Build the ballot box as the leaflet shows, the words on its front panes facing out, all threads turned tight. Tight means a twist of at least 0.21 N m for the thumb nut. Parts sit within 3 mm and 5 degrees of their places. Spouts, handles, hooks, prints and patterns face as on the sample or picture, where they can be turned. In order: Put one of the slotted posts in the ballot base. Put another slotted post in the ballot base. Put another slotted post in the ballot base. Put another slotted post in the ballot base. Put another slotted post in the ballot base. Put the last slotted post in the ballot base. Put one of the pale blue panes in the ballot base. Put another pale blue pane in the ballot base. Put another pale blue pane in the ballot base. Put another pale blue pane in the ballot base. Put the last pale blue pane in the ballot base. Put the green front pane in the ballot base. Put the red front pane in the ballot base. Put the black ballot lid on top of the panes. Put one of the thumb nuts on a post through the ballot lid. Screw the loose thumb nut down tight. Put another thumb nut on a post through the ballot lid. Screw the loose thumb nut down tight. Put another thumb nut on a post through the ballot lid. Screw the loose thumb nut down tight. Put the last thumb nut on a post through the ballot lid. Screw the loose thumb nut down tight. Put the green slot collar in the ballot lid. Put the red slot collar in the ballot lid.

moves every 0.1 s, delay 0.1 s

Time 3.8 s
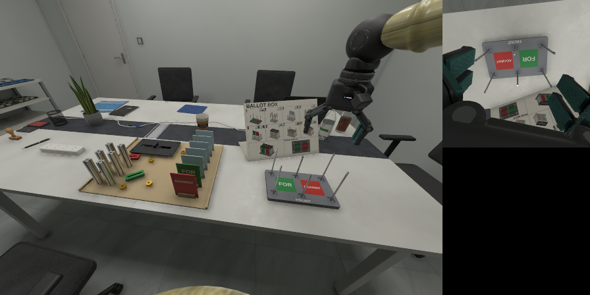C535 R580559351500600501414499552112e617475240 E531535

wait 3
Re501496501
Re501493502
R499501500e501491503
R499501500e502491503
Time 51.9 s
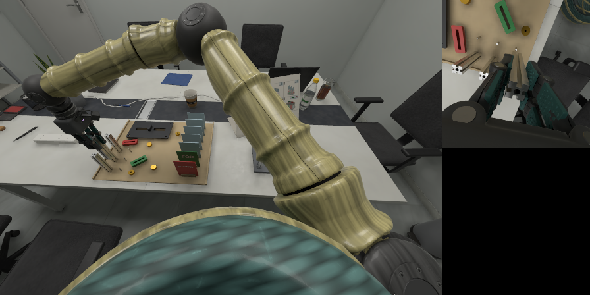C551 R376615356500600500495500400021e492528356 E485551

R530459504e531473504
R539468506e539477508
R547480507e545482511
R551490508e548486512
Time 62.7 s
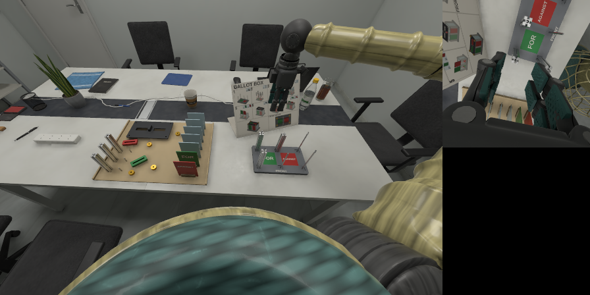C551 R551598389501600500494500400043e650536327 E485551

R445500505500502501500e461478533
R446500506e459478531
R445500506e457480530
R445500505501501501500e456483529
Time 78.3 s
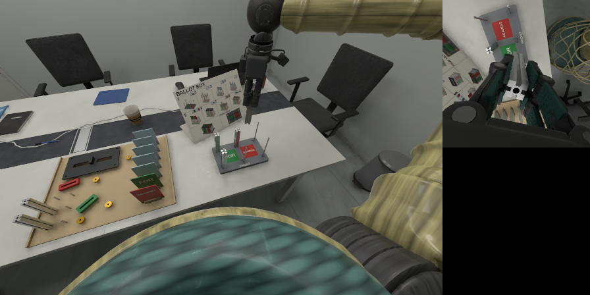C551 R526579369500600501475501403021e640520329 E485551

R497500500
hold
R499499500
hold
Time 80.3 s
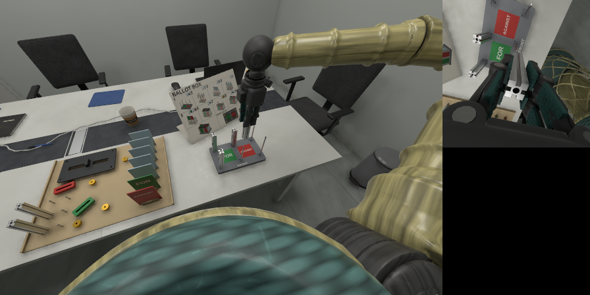C551 R526605368500600501533501405021e640531336 E485551

R500517499
R500508499
hold
hold
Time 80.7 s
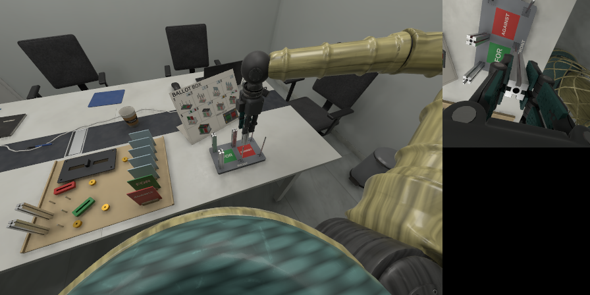C551 R526611368500600501533501405021e640534337 E485551

hold
R500503501
R501508501500501501500
R500512501
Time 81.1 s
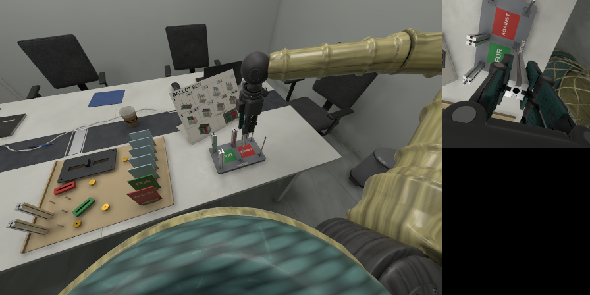C551 R526612368500600501532501405021e641535337 E485551

R500512501
R500510500
R500508499
R500504500
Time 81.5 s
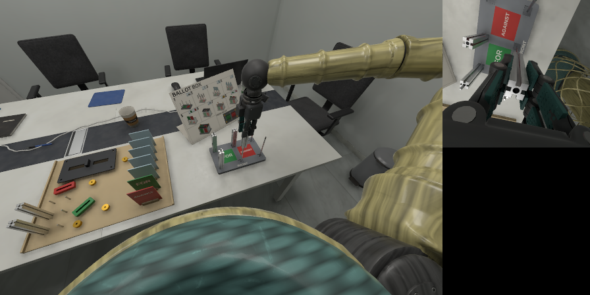C551 R526617368499600501532501405021e641536338 E485551

R499501500
hold
hold
R500504500
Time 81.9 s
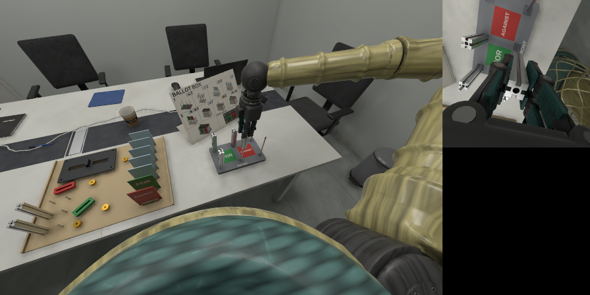C551 R526618368499600501532502405021e640536338 E485551

R500510500
R500518500
R500523500e499511505
R499526499e498513507
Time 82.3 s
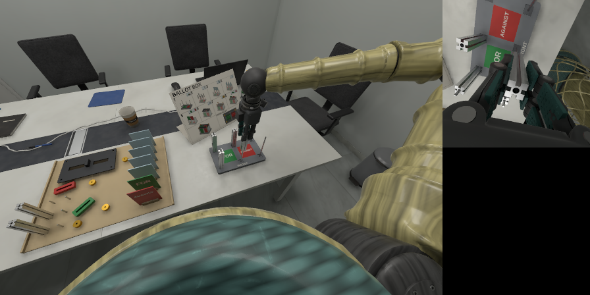C551 R526625368499600501532502405021e640539340 E485551

R499527499
R500527500
R500527500
R500526500
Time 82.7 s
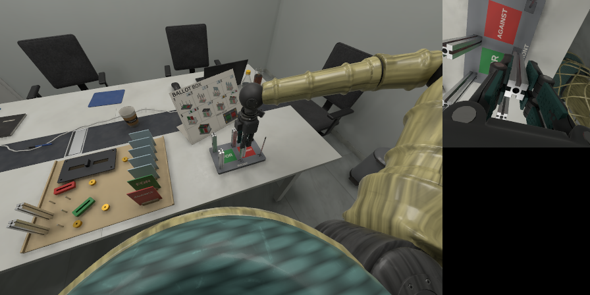C551 R526637368499600501532502405021e638543343 E485551

R500524500e497511506
R499518500
R499513500
R499509500
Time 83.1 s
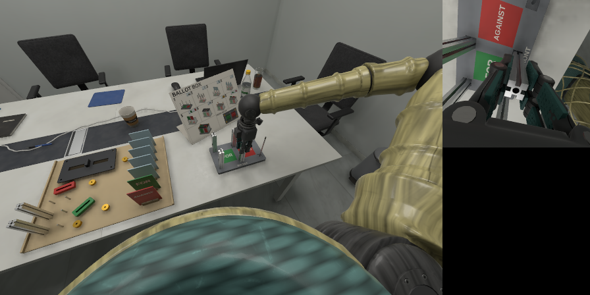C551 R526646368499600501532502405021e637546345 E485551

R500507500
hold
hold
R499500500
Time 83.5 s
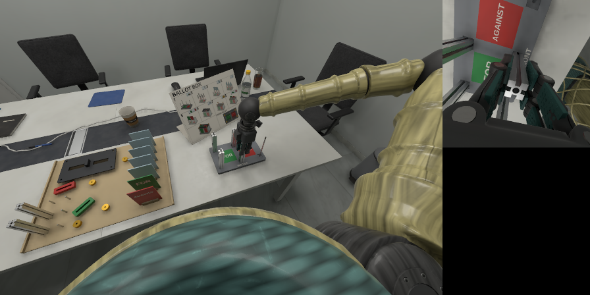C551 R526648368499600501532502405021e636547346 E485551

hold
R499500500500500500521
hold
R500499500
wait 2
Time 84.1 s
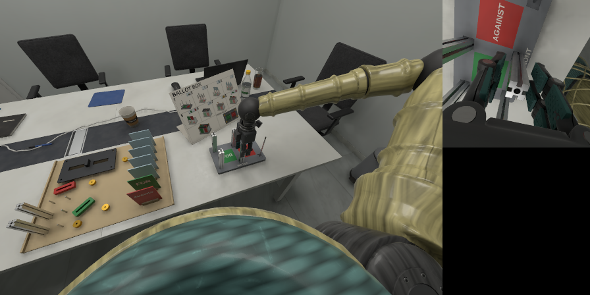C551 R526648368499600501532502405043e636547346 E485551

hold
R499500500
hold
hold
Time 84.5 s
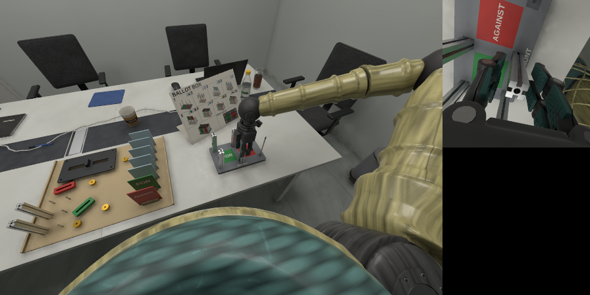C551 R526648368499600501532502405043e636547346 E485551

hold
R500494500
R500486500
R499474499e506493493
R499463499e506489491
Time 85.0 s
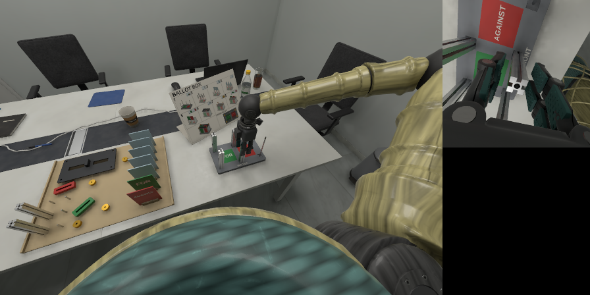C551 R526642368499600502532502405043e638545344 E485551

R500455500e506484489
R500449500e507482487
R499447500e505482488
R499448500e503482489
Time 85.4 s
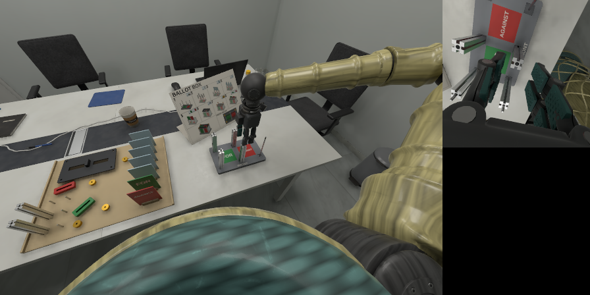C551 R526620368499600502532502405043e641538338 E485551

R498450501e501482491
R496454501e498483494
R489465503e491483501
R480478505e481483510
